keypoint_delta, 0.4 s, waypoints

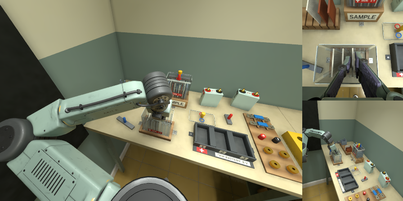R 45 398 336, 12 91 39, 95 0 -30, 12. Base. Head -2 42. Camera 497, 0 67 74, 100 0 0

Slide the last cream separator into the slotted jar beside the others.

R499459503 B500500500
